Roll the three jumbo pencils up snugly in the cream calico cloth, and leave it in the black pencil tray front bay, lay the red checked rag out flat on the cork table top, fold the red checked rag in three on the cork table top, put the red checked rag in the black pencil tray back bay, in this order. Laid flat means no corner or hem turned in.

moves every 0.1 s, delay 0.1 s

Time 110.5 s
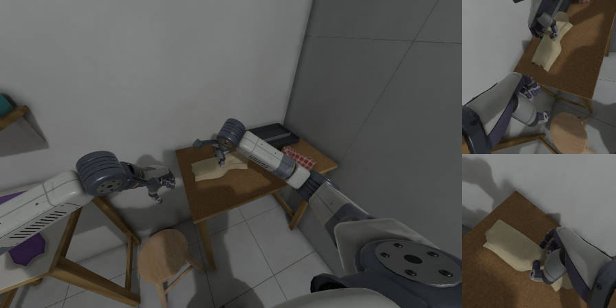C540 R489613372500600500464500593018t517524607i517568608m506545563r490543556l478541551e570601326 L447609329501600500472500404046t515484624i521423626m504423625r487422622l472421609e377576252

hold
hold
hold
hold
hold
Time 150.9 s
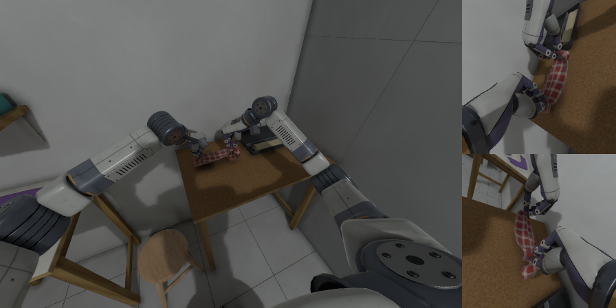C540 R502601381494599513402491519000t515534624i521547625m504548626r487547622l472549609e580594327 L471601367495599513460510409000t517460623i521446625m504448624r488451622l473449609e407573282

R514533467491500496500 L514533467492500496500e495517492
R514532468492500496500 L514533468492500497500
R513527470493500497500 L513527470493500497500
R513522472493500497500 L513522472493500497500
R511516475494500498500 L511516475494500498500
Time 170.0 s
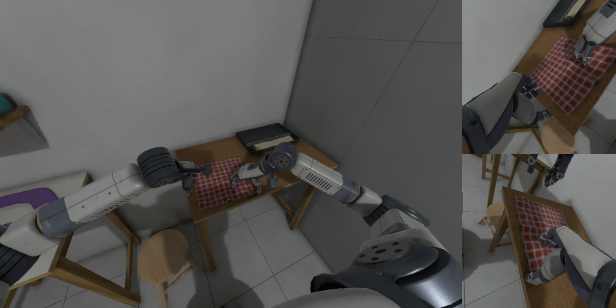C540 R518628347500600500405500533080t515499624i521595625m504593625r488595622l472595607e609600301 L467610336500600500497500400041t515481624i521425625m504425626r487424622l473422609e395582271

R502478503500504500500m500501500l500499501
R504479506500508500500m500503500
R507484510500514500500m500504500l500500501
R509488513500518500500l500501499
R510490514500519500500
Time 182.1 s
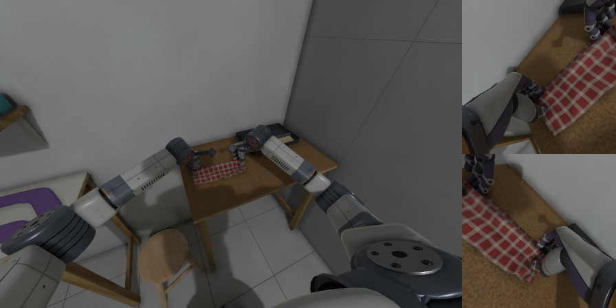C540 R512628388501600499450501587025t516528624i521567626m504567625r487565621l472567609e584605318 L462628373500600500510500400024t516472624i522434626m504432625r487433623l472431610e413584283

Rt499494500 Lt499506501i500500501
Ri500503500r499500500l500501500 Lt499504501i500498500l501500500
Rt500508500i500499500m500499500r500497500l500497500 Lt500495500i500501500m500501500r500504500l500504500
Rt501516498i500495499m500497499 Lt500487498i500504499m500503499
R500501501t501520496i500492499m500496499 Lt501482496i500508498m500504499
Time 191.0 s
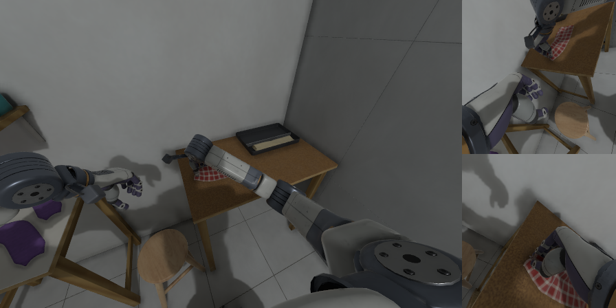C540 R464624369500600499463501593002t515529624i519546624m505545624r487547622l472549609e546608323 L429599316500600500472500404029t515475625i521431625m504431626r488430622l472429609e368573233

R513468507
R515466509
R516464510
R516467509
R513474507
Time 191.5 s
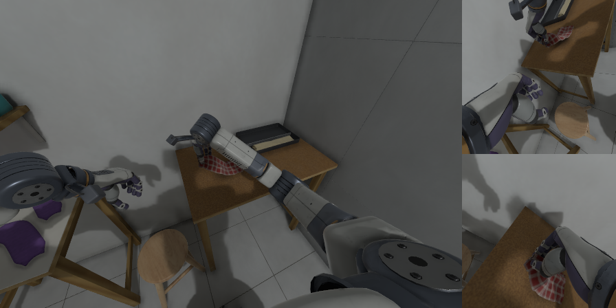C540 R471608373500600500463500593002t515529624i519546624m505545624r487547622l472549609e548602328 L429599316500600500472500404029t515475625i521431625m504431626r488430622l472429609e368573233

R509482505
R504491503
hold
hold
hold
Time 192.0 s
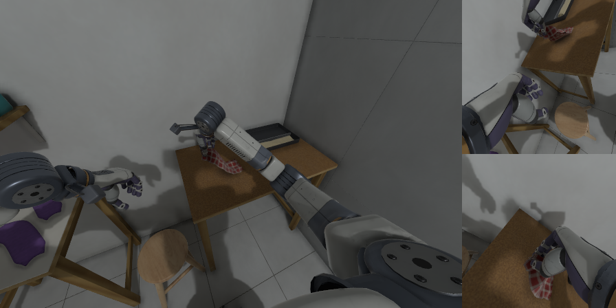C540 R474601375500600499463501593002t515529624i519546624m505545624r487547622l472549609e549598330 L429599316500600500472500404029t515475625i521431625m504431626r488430622l472429609e368573233

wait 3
R504497503
R509492506501500500500
R517485512503500501500
R522480516504499502500
R529475521506499503500
R532471523507499503500
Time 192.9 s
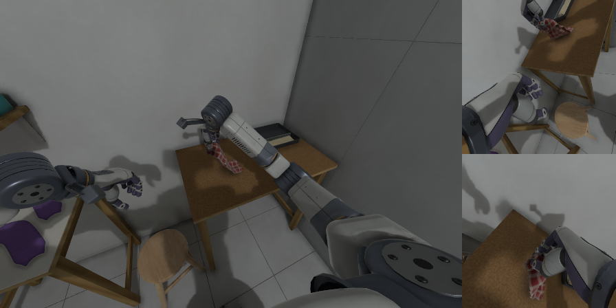C540 R480596380499600503462497593002t515529624i519546624m505545624r487547622l472549609e553596331 L429599316500600500472500404029t515475625i521431625m504431626r488430622l472429609e368573233

R535469525507499503500
R534470526506499503500e525484504
R536473529507500503500e525486502
R536477530507501502500
R537481532507503502500
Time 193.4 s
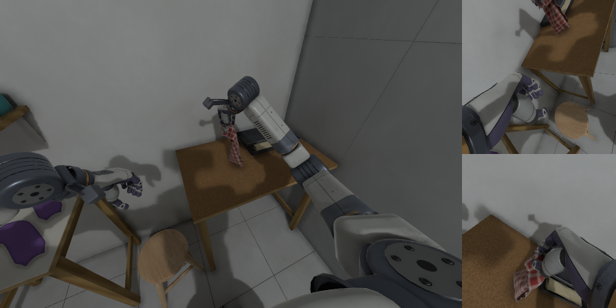C540 R496582393493599514461484591002t515529624i519547624m505545625r487547622l472549609e565590333 L429599316500600500472500404029t515475625i521431625m504431626r488430622l472429609e368573233

R536484534507504502500
R536487535507504502500t502518495
R537487536507504503500
R537488536507505503500
R536489535507505502500
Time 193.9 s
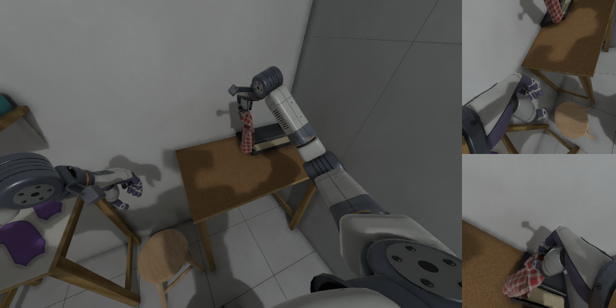C540 R515573411491596526467472590002t515529624i519547624m505545625r487547622l472549609e574586332 L429599316500600500472500404029t515475625i521431625m504431626r488430622l472429609e368573233

R536490535507505502500i500489495
R537492536507504502500
R538496536506503502500
R538499536506503502500
R537501536506503501500
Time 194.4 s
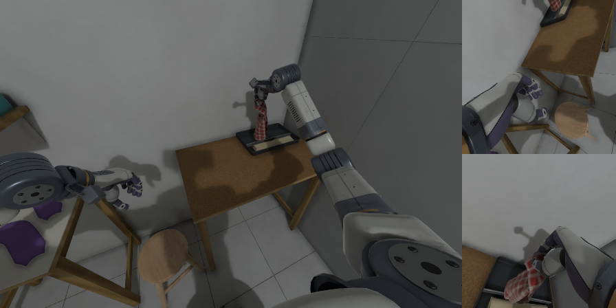C540 R534569430489592537475461589002t515530624i517547624m505546625r487547622l472549609e578582332 L429599316500600500472500404029t515475625i521431625m504431626r488430622l472429609e368573233

R537501537507503501500
R538502537507503501500
R537503536507502501500
R537503535506502501500
R535504532506502502500
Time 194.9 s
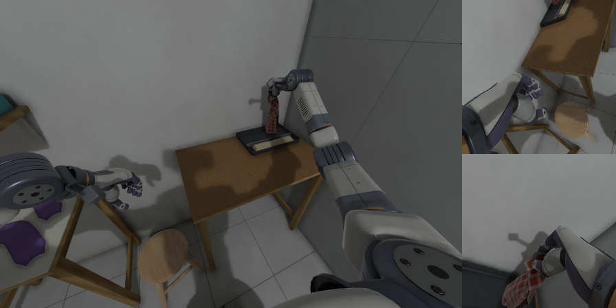C540 R553569449489587547480451585002t515530624i517548624m505546625r487547622l472549609e577576334 L429599316500600500472500404029t515475625i521431625m504431626r488430622l472429609e368573233

R532505528506502502500
R529507523506501501500
R520510516505501500500
R511513509
R500518503499500499500
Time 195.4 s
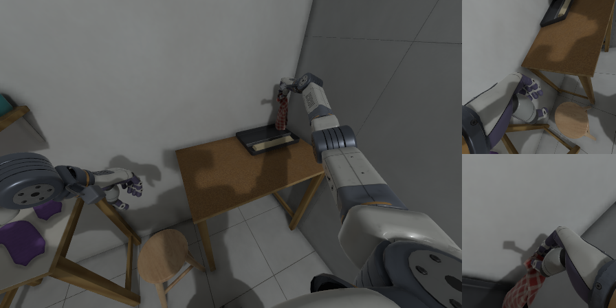C540 R568572462488582556483443581002t515530624i517548624m505546625r487547622l472549609e573565337 L429599316500600500472500404029t515475625i521431625m504431626r488430622l472429609e368573233

R492520499496499499500
R483524495494499499500
R478526492493498498500
R474529490492498498500
R473529488492497498500
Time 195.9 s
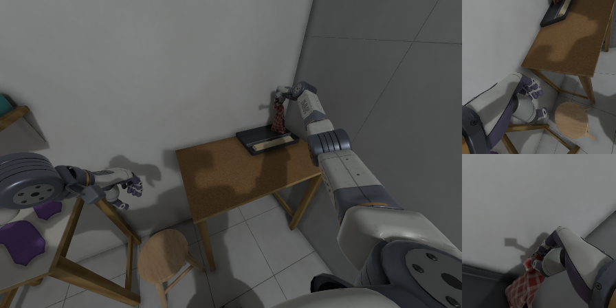C540 R564583461489586550481449584002t515530624i517548624m505546625r487547622l472549609e571570337 L429599316500600500472500404029t515475625i521431625m504431626r488430622l472429609e368573233

R473529488492497498500
R472530488492497498500
R471531488492497498500
R471531488492496498500
R473530488492496498500t502517494
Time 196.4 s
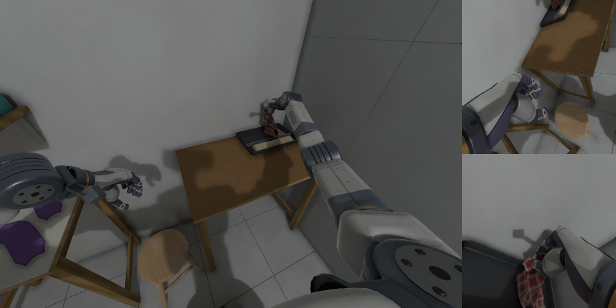C540 R550599454490592537475462589002t515530624i517548624m505546625r487547622l472549609e569579336 L429599316500600500472500404029t515475625i521431625m504431626r488430622l472429609e368573233

R474529488492497498500
R476528489492497498500
R479525491493497498500
R481522492493496498500
R484521492493496497500
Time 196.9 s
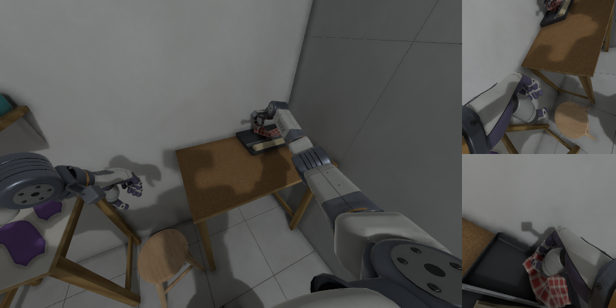C540 R537614448492597524469475592002t515529624i517547624m505545625r487547622l472549609e563583335 L429599316500600500472500404029t515475625i521431625m504431626r488430622l472429609e368573233

R486519493493496497500
R487519494494497497500
R488517494494497498500
R490514495495497498500
R493510497496498499500
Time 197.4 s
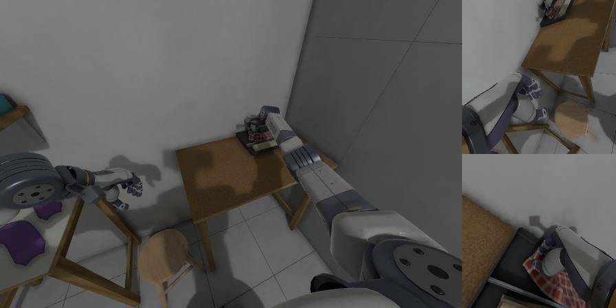C540 R530624444495599512462487592002t515529624i517547624m505545624r487547622l472549609e557582337 L429599316500600500472500404029t515475625i521431625m504431626r488430622l472429609e368573233

R495507498497499499500
hold
R500503499
hold
hold
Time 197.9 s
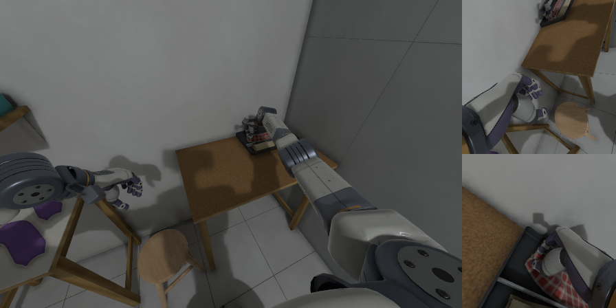C540 R528626443496600508460491591002t515530624i517547624m505545624r487547622l472549609e553579338 L429599316500600500472500404029t515475625i521431625m504431626r488430622l472429609e368573233

hold
Rt501514496i502491497m500500499r500503500l499503500
Rt500502499i503506501m499513501r499512501l497512502
R500503500t500488501i503526502m499533503r498528501l498525502
R500502500t500483501i502530502m500532501r500526500l500526500
Rt500481501i501526499m500521499l502520498
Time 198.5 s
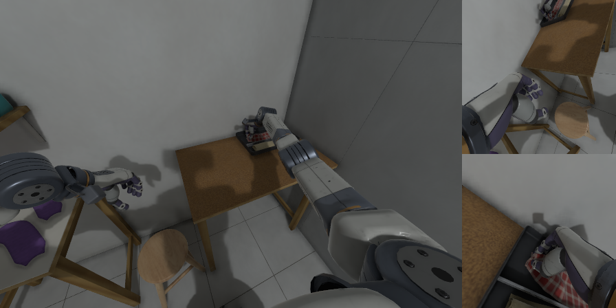C540 R528627443496600508460492591013t515529623i520554627m504559626r486560623l470561611e553579337 L429599316500600500472500404029t515475625i521431625m504431626r488430622l472429609e368573233

Rt500484500i501515498m500508498r502510499
Rt500488499i500506499r501506499l502506499
hold
Rm500501500
Rt500498500l500501500
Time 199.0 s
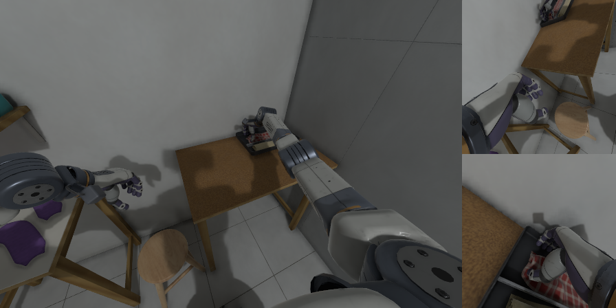C540 R528627443496600508460492591058t515508624i521581625m504581625r488581622l473583609e553579338 L429599316500600500472500404029t515475625i521431625m504431626r488430622l472429609e368573233

R500502500t500500501
R501503499t500501501
Rt500502501
R501504499t500502500
Rt500502500
hold
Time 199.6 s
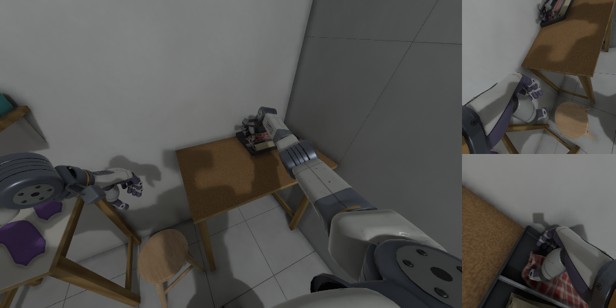C540 R528627443496600508460492591057t515509624i521581626m504581625r488582621l473584609e554580337 L429599316500600500472500404029t515475625i521431625m504431626r488430622l472429609e368573233

Rt500502501
hold
Rt500503501
Rt500503500
Rt500503500
Rt500503500
Rt500503500
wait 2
Rt501503499
hold
R500503501
R501499501
R501493500
R501484499t500501501
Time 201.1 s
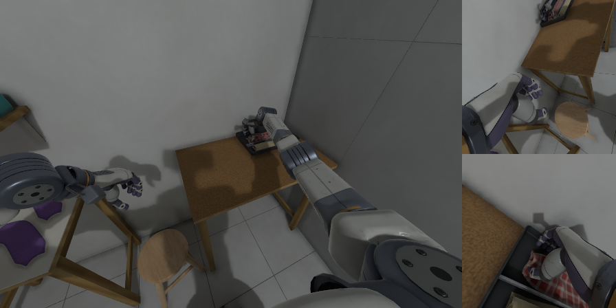C540 R528626442497600507460492591052t515514624i521581626m504581625r488582621l473584609e554580337 L429599316500600500472500404029t515475625i521431625m504431626r488430622l472429609e368573233

R501476498t500499501
R501473494e516502498
R500474487t500498500 Le499498499
R500476477
R498477466
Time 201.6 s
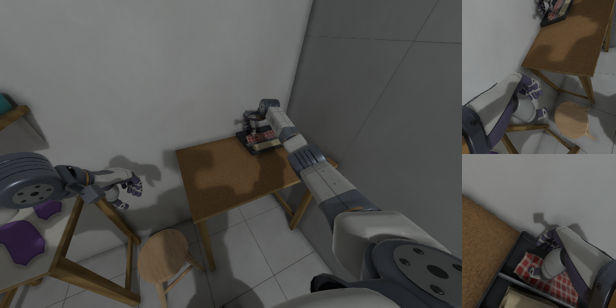C540 R528615438497600508460491591054t515513625i521581626m504581625r488582621l473584609e561582336 L429599316500600500472500404029t515475625i521431625m504431626r488430622l472429609e368573232

R497479457
R497481453
R497480453
R497480453
R497480453
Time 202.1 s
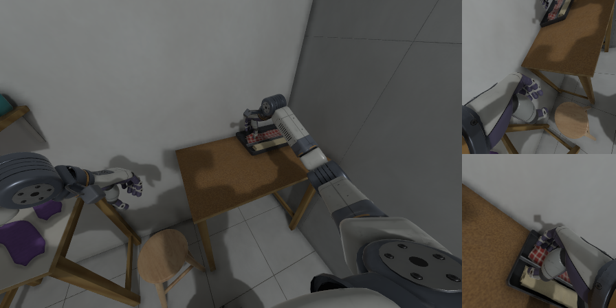C540 R527604417497600509460491591054t515512624i521581626m504581625r488582621l473584609e577592329 L429599316500600500472500404029t515475625i521431625m504431626r488430622l472429609e368572232

R497480452
R497480453
R497481455
R498485463
R498488473
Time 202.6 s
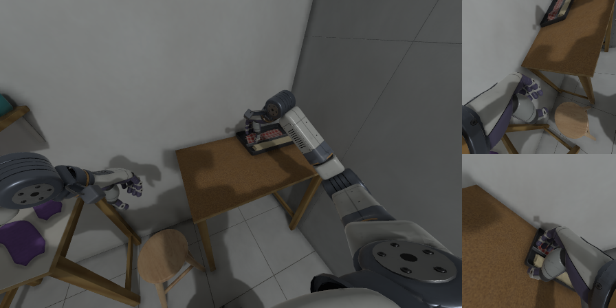C540 R525594393497600509460491591054t515512624i521581626m504581625r488582621l473584609e587595323 L429599316500600500472500404029t515475625i521431625m504431626r488430622l472429609e368573232

R499493485
R499497494
hold
hold
hold
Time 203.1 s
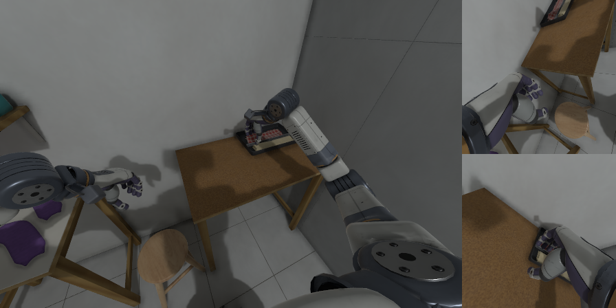C540 R525592387497600508460491591054t515512624i521581626m504581625r488582621l473584609e590595322 L429599316500600500472500404029t515475625i521431625m504431626r488430622l472429609e368572232

hold
hold
hold
hold
hold
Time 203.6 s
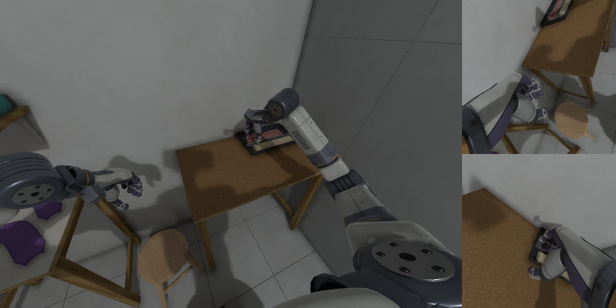C540 R525592387496600508460492591054t515512624i521581626m504581625r488582621l473584609e589595322 L429599316500600500472500404029t515475625i521431625m504431626r488430622l472429609e368572232

done
